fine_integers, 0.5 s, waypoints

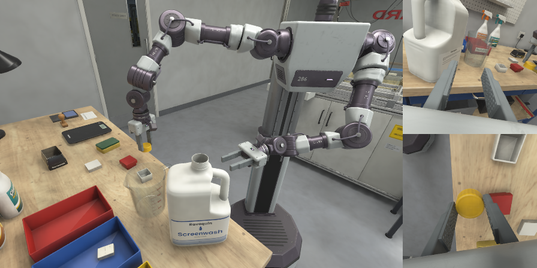R 198 -689 82, 0 1 -100, 88 -47 -1, 46. L 356 -357 126, 47 -88 -6, -88 -47 0, 44. Camera 909 -445 552, -87 0 -49, -2 100 3
19790,-68924,8178,-26856,-16159,11,4568,35570,-35697,12557,16176,-9687,15251,4360

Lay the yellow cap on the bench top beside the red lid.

19847,-68905,1556,-27193,-15721,49,3542,35595,-35689,12545,16172,-9685,15257,4360
